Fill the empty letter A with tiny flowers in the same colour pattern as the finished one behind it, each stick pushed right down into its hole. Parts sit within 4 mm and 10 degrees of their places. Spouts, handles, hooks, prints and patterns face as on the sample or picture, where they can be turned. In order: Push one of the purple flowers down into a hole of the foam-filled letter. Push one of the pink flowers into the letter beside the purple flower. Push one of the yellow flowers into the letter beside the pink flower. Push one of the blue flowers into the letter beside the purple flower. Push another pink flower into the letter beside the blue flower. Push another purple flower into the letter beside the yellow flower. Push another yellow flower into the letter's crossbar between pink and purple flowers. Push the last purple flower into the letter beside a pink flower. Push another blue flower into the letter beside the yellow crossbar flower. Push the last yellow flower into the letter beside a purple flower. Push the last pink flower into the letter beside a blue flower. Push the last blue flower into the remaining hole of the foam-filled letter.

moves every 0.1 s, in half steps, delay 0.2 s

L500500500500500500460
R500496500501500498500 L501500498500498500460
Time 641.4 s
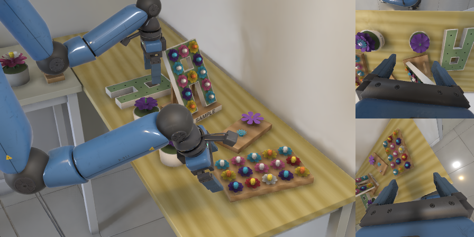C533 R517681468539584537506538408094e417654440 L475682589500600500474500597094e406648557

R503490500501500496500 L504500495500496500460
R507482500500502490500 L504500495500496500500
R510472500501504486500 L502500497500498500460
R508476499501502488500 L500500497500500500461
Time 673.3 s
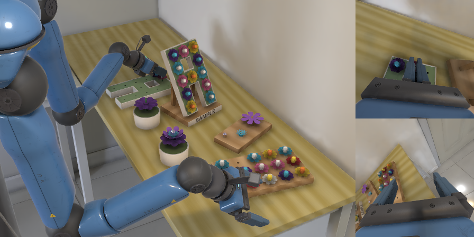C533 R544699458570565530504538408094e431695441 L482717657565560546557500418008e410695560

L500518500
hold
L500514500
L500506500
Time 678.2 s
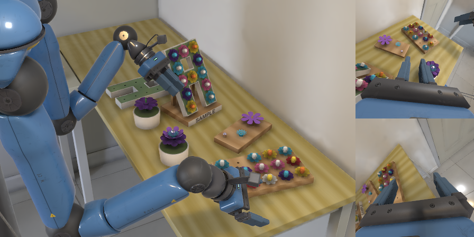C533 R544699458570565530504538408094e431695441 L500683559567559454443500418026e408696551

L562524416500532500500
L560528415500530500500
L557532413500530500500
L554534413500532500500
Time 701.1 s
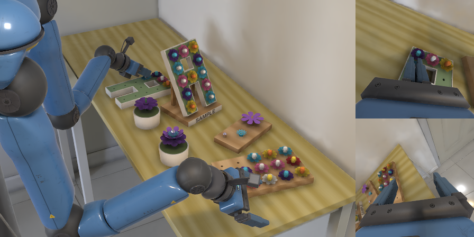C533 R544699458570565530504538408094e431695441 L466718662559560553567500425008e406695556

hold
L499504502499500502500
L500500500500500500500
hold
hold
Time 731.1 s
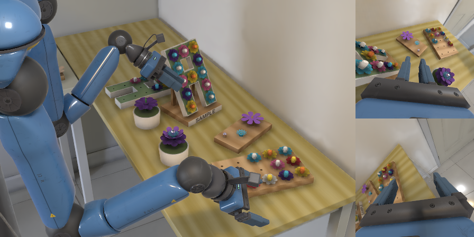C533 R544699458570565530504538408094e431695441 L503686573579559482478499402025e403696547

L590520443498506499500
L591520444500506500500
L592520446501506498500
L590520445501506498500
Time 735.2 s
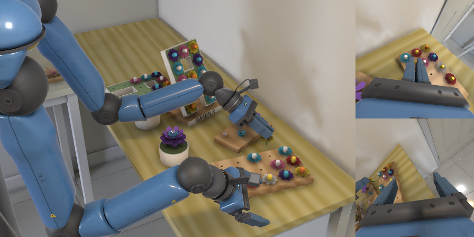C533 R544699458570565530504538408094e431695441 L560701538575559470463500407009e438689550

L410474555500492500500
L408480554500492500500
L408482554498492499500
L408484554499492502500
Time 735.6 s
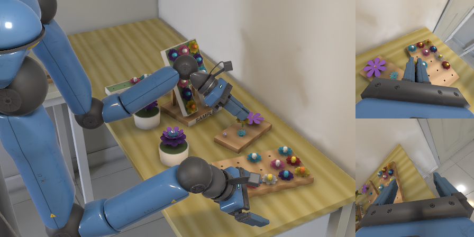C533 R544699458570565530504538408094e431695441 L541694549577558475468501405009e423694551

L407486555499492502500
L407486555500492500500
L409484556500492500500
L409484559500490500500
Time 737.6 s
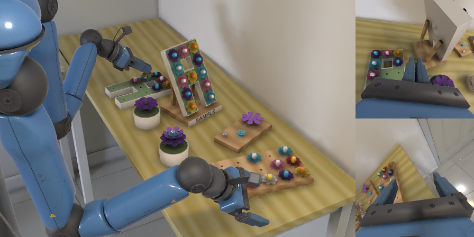C533 R544699458570565530504538408094e431695441 L470696626577559525532500405009e402696543

L480506528502490501500
L488500516502494501500
L495500508
hold
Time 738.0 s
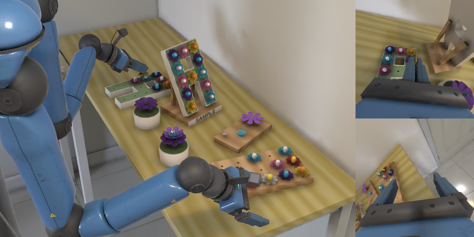C533 R544699459570565530504538408094e431695441 L465699634574558534541500409009e402696543

hold
L494504517
L488508535
L488514542
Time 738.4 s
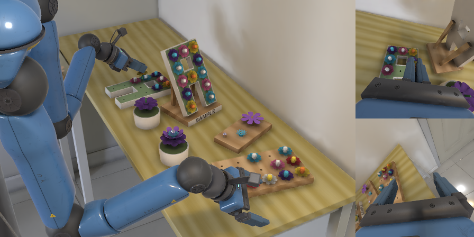C533 R544699458570565530504538408094e431695441 L465699635573558535542500409009e403696544

L488522538
L490530527
L495538516
L497540508500500500500
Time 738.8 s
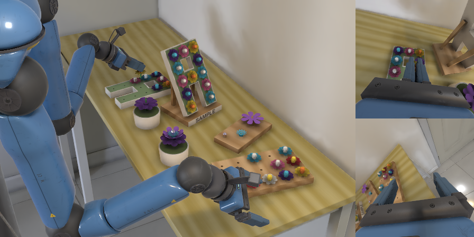C533 R544699459570565530504538408094e431695441 L462703644574558535542500409009e404696550

L499538502
L500532500
L500528500
L498526499
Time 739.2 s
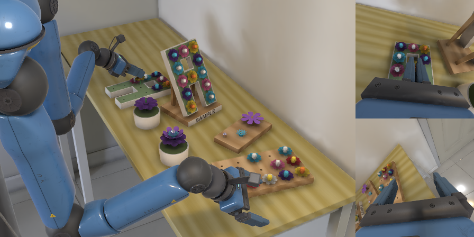C533 R544699458570565530504538408094e431695441 L462712645574558534542500409009e404696549

L498526499
L500526500
L500522500
L500516500
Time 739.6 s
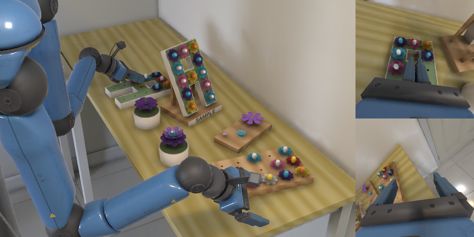C533 R544699458570565530504538408094e431695441 L462718645574558534542500409009e404696547

L500518500
L500510500
L502502501
L502502501
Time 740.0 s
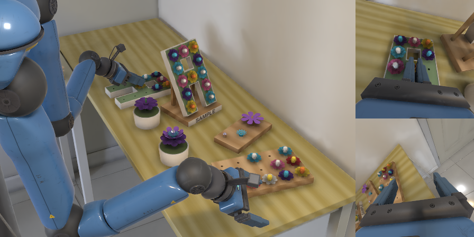C533 R544699458570565530504538408094e431695441 L462719645574557535542501409010e403696547

hold
hold
L499504502
L502500501500500500500
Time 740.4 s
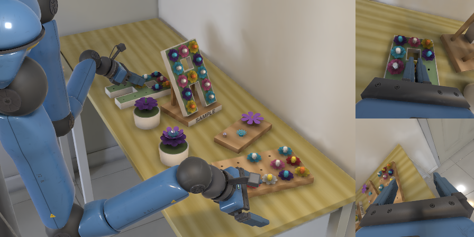C533 R544699458570565530504538408094e431695441 L462718645574558535542500409010e404696547

hold
hold
L499502502
L500500500
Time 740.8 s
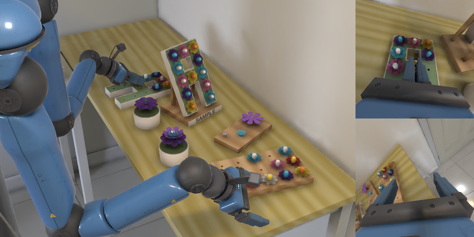C533 R544699458570565530504538408094e431695441 L462718645574558535542500409009e404696547

hold
hold
hold
L500500500500500500516
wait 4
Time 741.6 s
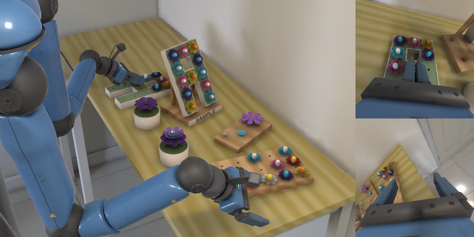C533 R544699458570565530504538408094e431695441 L462718645574558535542500409013e404696547

hold
hold
L499494502499500502500
L499484502
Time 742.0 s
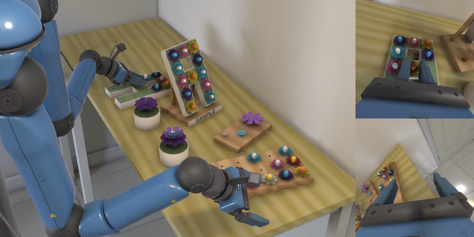C533 R544699458570565530504538408094e431695441 L462718645574558535542500409025e404696547

L499464497500502500500
L499446490500504500500
L501432475500508500500
L505422454498512499500
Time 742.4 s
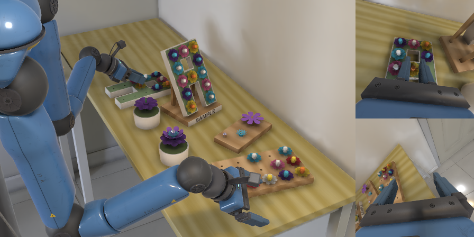C533 R544699459570565530504538408094e431695441 L462712645574558534541500409025e404696548

L510422435498518499500
L515428422500524500500
L519438413500526500500
L525448407498528499500
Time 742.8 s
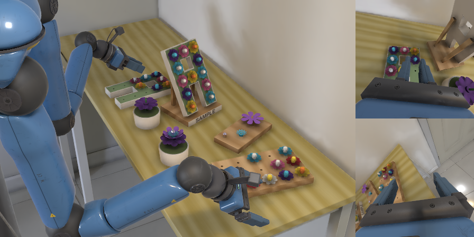C533 R544699458570565530504538408094e431695441 L463696633577558525531500405025e404696548

L531458404498530499500
L540466402498528499500
L547476402500528500500
L552486405500528500500
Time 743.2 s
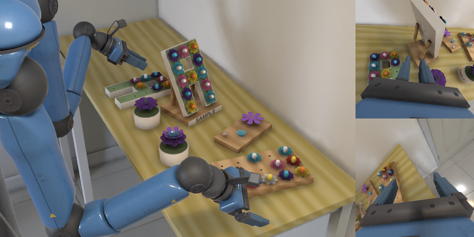C533 R544699458570565530504538408094e431695441 L469685613581559509511500401025e402696544

L560494408498524499500
L566500412498522499500
L569508416498522499500
L573514420498518499500
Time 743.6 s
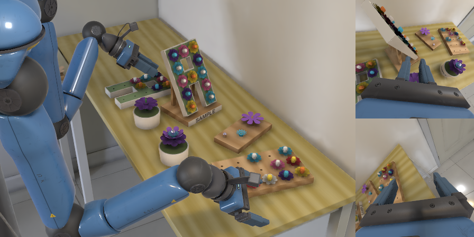C533 R544699458570565530504538408094e431695441 L481682592581559494493500400025e400696542

L575518424500516500500
L578520428501514498500
L578522431499514497500
L580524432498512499500
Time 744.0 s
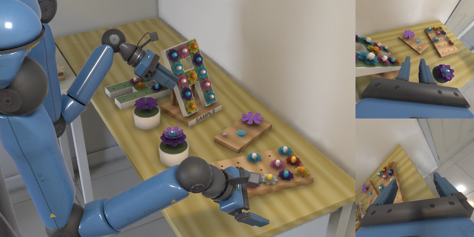C533 R544699458570565530504538408094e431695441 L499686573579559482478500402025e399696544

L582524433498512499500
L582526436501512498500
L581528437501510498500
L582528436498510499500
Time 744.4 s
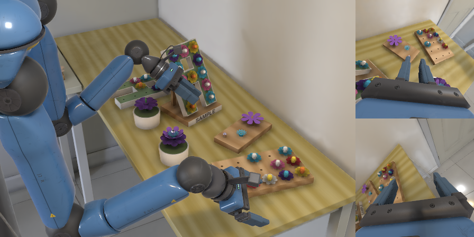C533 R544699458570565530504538408094e431695441 L515690560577558476470499405025e406696549

L582526436498510499500
L581526435501510498500
L581526435501510498500
L581524435500512500500
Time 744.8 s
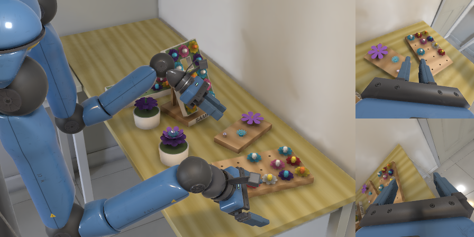C533 R544699458570565530504538408094e431695441 L533696546576558470463499407025e418695550

L579522434500512500500
L575518431501512498500
L568514436501512498500
L556510443498512499500
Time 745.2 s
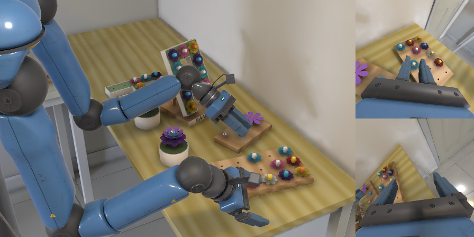C533 R544699458570565530504538408094e431695441 L550701531573558463455500411025e433691549

L546504453498510499500
L536500461500508500500
L525500471500506500500
L514500481500504500500
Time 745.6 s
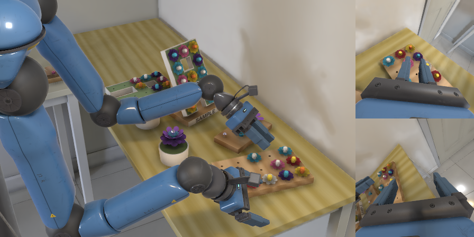C533 R544699458570565530504538408094e431695441 L563703519569558457447500415025e444686546

L505500492
L501500498
hold
L500498500
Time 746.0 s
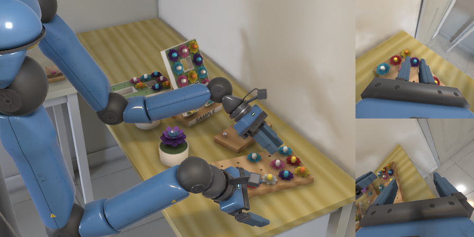C533 R544699458570565530504538408094e431695441 L565703516569558456446500416025e447685546

hold
L508502491
L523506479
L530508471
L530514471
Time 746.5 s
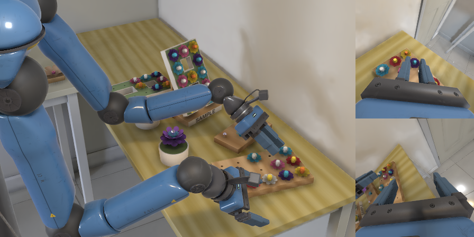C533 R544699458570565530504538408094e431695441 L569704513569558456446500416025e449684545

L525524478
L518532483
L508538491
L502542497
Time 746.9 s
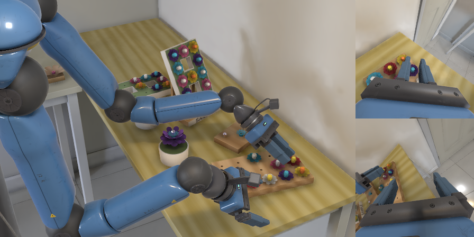C533 R544699458570565530504538408094e431695441 L573709509569558456446500416025e454681543

L500536500
L499526502
L499516502
hold
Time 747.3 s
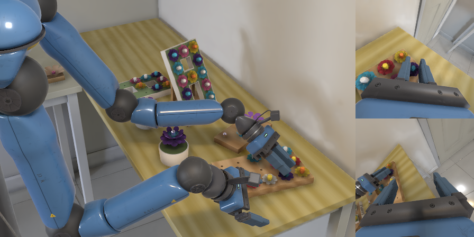C533 R544699458570565530504538408094e431695441 L574717508569558456446500416025e454681542

hold
L500498500500500500484
hold
hold
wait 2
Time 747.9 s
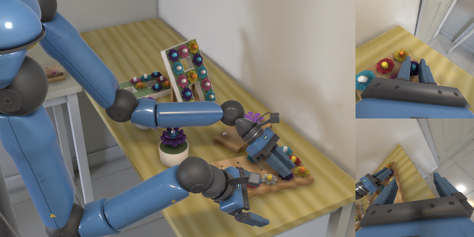C533 R544699458570565530504538408094e431695441 L574718508569558456446500416025e454680542

hold
L500498500
L500492500
L500484500
L498474499
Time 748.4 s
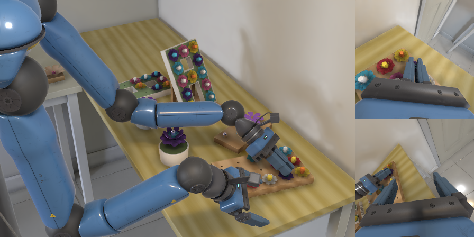C533 R544699458570565530504538408094e431695441 L574717508569558456446500416009e454680542

L497464501
L491452506
L481442516500498500500
L462442535500494500500
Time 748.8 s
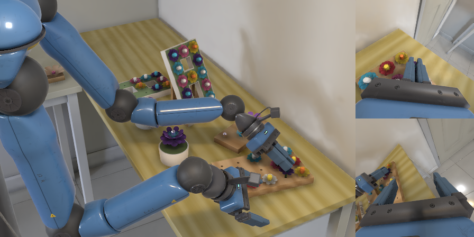C533 R544699458570565530504538408094e431695441 L573711509569558456446500416009e453681543

L443446550500492500500
L430456560500492500500
L424466566500490500500
L420474568500490500500
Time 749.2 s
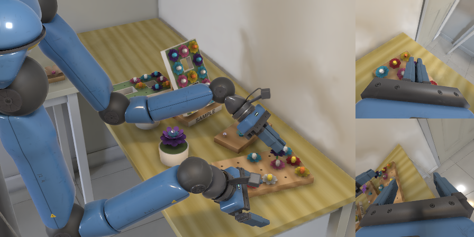C533 R544699458570565530504538408094e431695441 L564698517571558459450500413009e443687546

L420478568500490500500
L419480570500490500500
L419480570500490500500
L419482570500490500500
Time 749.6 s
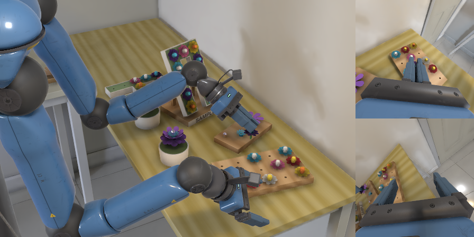C533 R544699458570565530504538408094e431695441 L546692533574558465457500410008e428693549

L419482570499490502500
L419482570499490502500
L418484572500490500500
L420484573500490500500
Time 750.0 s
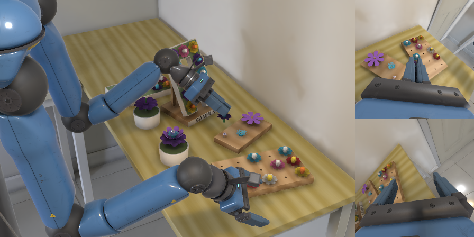C533 R544699458570565530504538408094e431695441 L527688548576558471464499407008e414695550

L420484573500490500500
L421486574500488500500
L420488575500486500500
L422490576500486500500
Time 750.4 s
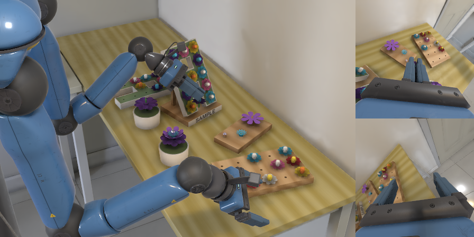C533 R544699458570565530504538408094e431695441 L509684564579557477472499404008e403696547

L424492577499486502500
L424496580499484502500
L425498583502482501500
L427500587502480501500
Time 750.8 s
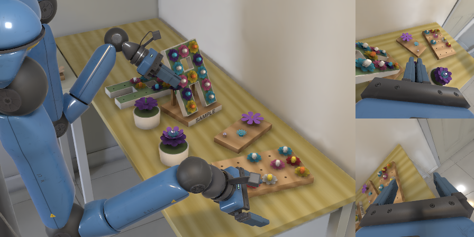C533 R544699458570565530504538408094e431695441 L492682581580557485483499402008e400696543

L429504588500478500500
L430510591500476500500
L433514593502476501500
L437518595502474501500
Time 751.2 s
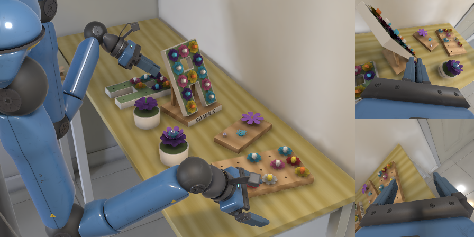C533 R544699458570565530504538408094e431695441 L475682600582557498498499400008e402696542

L438524596500472500500
L440532597500472500500
L445536596502472501500
L450542596502472501500
